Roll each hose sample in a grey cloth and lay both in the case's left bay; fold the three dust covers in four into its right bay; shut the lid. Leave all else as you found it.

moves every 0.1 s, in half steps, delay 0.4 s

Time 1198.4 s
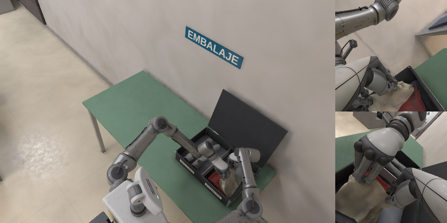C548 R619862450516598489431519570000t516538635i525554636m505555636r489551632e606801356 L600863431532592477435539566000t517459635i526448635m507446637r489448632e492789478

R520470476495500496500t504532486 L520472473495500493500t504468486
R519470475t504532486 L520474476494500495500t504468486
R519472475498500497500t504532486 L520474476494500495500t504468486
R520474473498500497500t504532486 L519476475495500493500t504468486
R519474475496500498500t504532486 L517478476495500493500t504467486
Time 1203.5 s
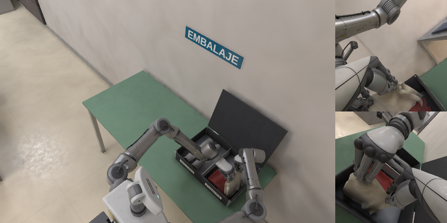C548 R624859444520597484434525571000t516538635i525554636m505555636r489551632e607797353 L604858426536589472439545565000t517456634i526447635m505449635r489449632e494791477

R479514519t504532486 L479516519505500504500t503471486
R485508510503500500500t504532486 L488508511t503471486
Rt504532486 L495500503501500502500t503471486
Rt504532486 Lt503471486
Rt504532486 L498498497t503471486
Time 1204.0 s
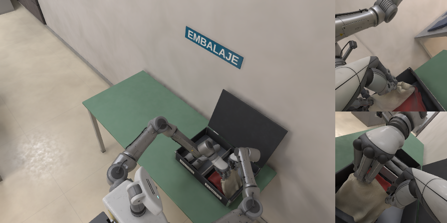C548 R618863450517598486433522571000t516538635i525554636m505555636r489551632e605800358 L599863432533591476437540567000t517456634i526447635m505449635r489449632e491790479

Rt504532486 Lt503471486
R497498500t504532486 Lt503471486
R496500501t504532486 L497500500t503471486
R494502502t504532486 L496502501501500502500t503471486
R492504503t504532486 L493506505t503471486
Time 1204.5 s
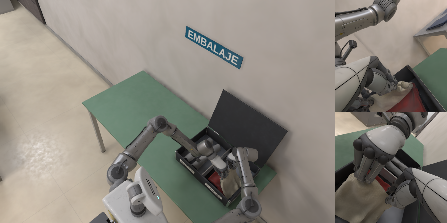C548 R617864451517598487433521572000t516538635i525554636m505555636r489551632e605801357 L598864433531592477437539567000t517456634i526447635m505449635r489449632e491789479

R491506504t504532486 L493506505503500500500t503471486
R492506506t504532486 L492506506504500502500t503471486
R493506505501500502500t504532486 L492504506t503471486
R492504503t504532486 L492506503501500502500t503471486
R492504503t504532486 L492508503501500502500t503471486
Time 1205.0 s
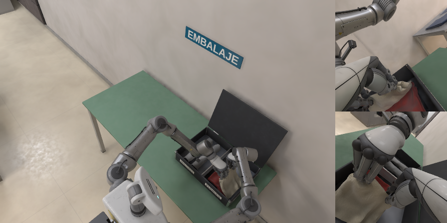C548 R616865452517598487433521572000t516538635i525554636m505555636r489551632e604802359 L597865434531592477437538568000t517456634i526447635m505449635r489449632e491789479

R491506504t504532486 L493506505504500502500t503471486
R491506504t504532486 L493504505t503471486
R493504505501502502500t504532486 L492504503501500502500t503471486
R493506505t504532486 L492506506502500503500t503471486
R491506504t504532486 L493506505t503471486
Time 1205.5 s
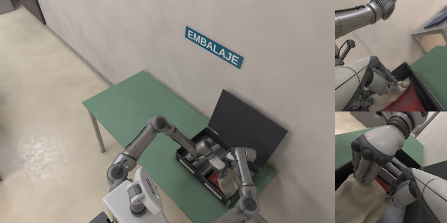C548 R615867454516598488433520572000t516538635i525554636m505555636r489551632e603803360 L595868436529593479436535568000t517456634i526447635m505449635r489449632e491789479

R492504503t504532486 L493506505503500500500t503471486
R492504503502500499500t504532486 L493506505503500500500t503471486
R492506503t504532486 L492506503502500503500t503471486
R492506503501500502500t504532486 L492506503502500503500t503471486
R493504505t504532486 L493506505t503471486
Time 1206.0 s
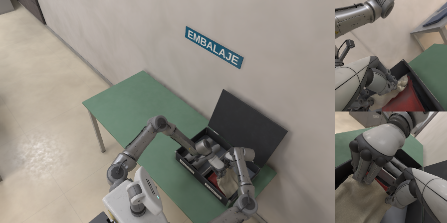C548 R613870456515598488434519572000t516538635i525554636m505555636r489551632e602805362 L594870438527594481435532569000t517456634i526447635m505449635r489449632e491788479

R492504506t504532486 L493506505503500500500t503471486
R491506504t504532486 L493506505504500502500t503471486
R491506501503500500500t504532486 L492506503t503471486
R494506502t504532486 L492506503501500502500t503471486
R494506502t504532486 L492506503502500503500t503471486
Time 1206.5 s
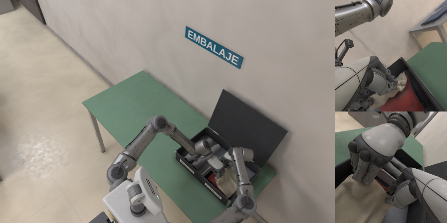C548 R612872457515598489433518572000t516538635i525554636m505555636r489551632e601806363 L593872439526595483435530570000t517456634i526447635m505449635r489449632e491788479

R492506503t504532486 L493506505t503471486
R492506503t504532486 L495506503501500502500t503471486e508498494
R492506503501500502500t504532486 L495506503504500502500t503471486
R492506503t504532486 L494506502t503471486
R492506503t504532486 L492508503t503471486
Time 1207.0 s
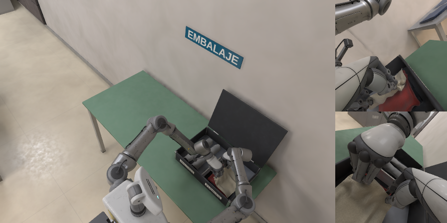C548 R610874459514598490433517572000t516538635i525554636m505555636r489551632e600808364 L591874441523596485434527570000t517456634i526447635m505449635r489449632e491787479

R492506503t504532486 L492508503502500503500t503471486
R492506503503500500500t504532486 L493506505t503471486
R494506502t504532486 L494506502t503471486
R494506502t504532486 L492506503503500500500t503471486
R492506503t504532486 L493506505504500502500t503471486
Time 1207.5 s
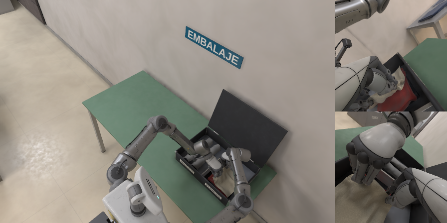C548 R609876460513599490433516573000t516538635i525554636m505555636r489551632e599809366 L590877442522597487434525571000t517456634i526447635m505449635r489449632e492787479

R492506503t504532486 L493506505t503471486
R494506502501500502500t504532486 L494506502502500503500t503471486
R496508501502500503500t504532486 L496508501502500503500t503471486
R496508498504500502500t504532486 L497508500504500502500t503471486
R498508497504500502500t504532486 L497510500504500502500t503471486
